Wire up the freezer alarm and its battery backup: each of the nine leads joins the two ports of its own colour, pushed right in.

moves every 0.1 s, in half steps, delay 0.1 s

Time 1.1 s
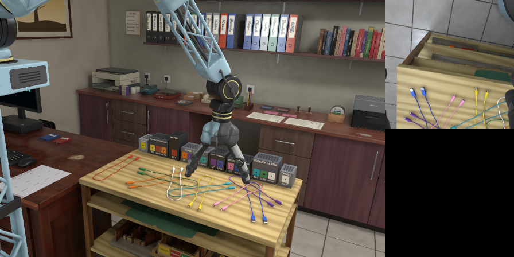C517 R525607488500600500405500532152t500408676i530590678m500590678r470590678e455449460

hold
Ri500503499r500503499
Ri500513494r500513494
Ri500520490r500520490
Ri500528483r500528483
Ri500522485r500522485
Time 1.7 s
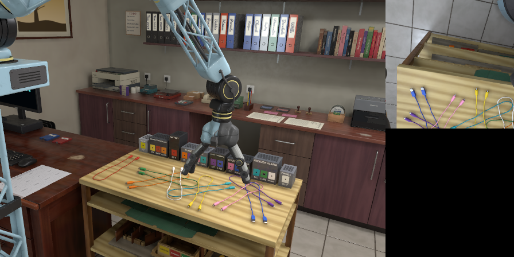C517 R525607488500600500405500532152t500408676i530610668m500590678r470610668e455449460

Ri500512491r500512491
Ri500506495r500506495
hold
hold
R495496512t500504500i500502498m500497500r500502498
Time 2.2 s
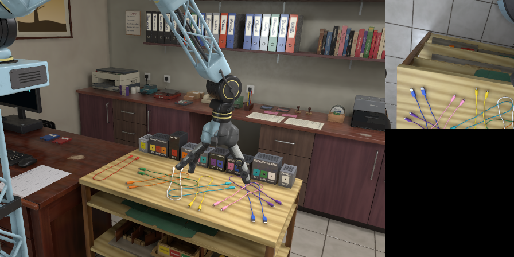C517 R525607488500600500405500532152t500407676i530623659m500590678r470623659e455449460

R490488530t500507500m500493500
R483480550t500510500m500490500
R479472566t500510499m500490499
R473468582t500510499m500490499
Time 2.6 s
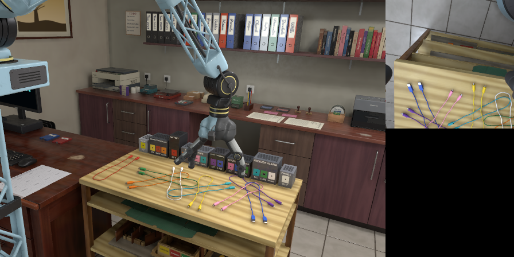C517 R521604497500600500405500532138t500418676i530622659m500579678r470622659e455445466

R470462595500498500500t500508500m500490500
R466462603500494500500t500507500m500490500
R466460603500492500500t500506500m500489500
R465460601501490502500t500507500m500489500
